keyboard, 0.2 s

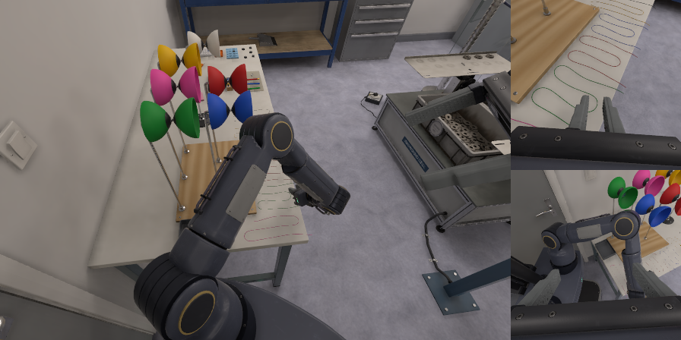R 214 217 217, -74 65 16, 25 4 97, 110. L 146 742 511, -36 68 64, 87 1 49, 21. Camera 1556, 0 78 63, 100 0 0

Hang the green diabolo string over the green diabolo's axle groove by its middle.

L> d3 f9 w2 q2
